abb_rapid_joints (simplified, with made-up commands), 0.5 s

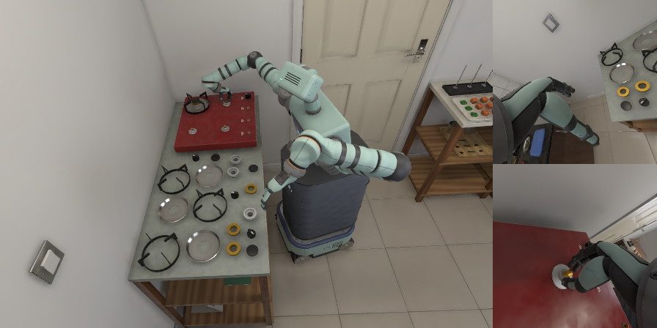R joints 95 100 -98 85 -135 138 -70, 382 -580 90, 0 0 -100, -95 -31 0, 21, tips 13 23 104, 20 56 105, 5 56 105. L joints 62 134 -19 106 144 -94 59, 400 427 385, 0 0 -100, -97 -25 0, 81, tips 13 10 103, 18 -89 104, 3 -90 105. Torso joints 156. Base. Camera 565 926 1118, -11 -67 -73, -96 26 -9
T_ROB_R: MoveAbsJ [95.0,100.1,-97.9,85.0,-135.3,137.9,-69.5], v10, fine, tool0;
T_ROB_R: g_MoveTo 21.1;
T_ROB_R: Set_thumb [12.8,22.5,104.3];
T_ROB_R: Set_index [19.7,56.1,105.1];
T_ROB_R: Set_middle [5.5,56.4,105.4];
T_ROB_L: MoveAbsJ [62.1,133.6,-19.2,106.3,144.0,-93.7,59.1], v10, fine, tool0;
T_ROB_L: g_MoveTo 80.6;
T_ROB_L: Set_thumb [12.7,10.3,103.3];
T_ROB_L: Set_index [17.8,-89.0,104.3];
T_ROB_L: Set_middle [3.5,-89.5,105.2];
Set_torso [155.6];
Set_base [0.0,0.0,0.0];

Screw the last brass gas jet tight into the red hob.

T_ROB_R: MoveAbsJ [93.7,99.7,-97.4,84.9,-133.8,136.2,-67.8], v20, fine, tool0;
T_ROB_R: g_MoveTo 19.9;
T_ROB_R: Set_thumb [12.7,23.9,104.3];
T_ROB_R: Set_index [19.6,55.7,105.8];
T_ROB_R: Set_middle [5.5,54.9,105.4];
Set_base [-0.1,-0.1,0.0];
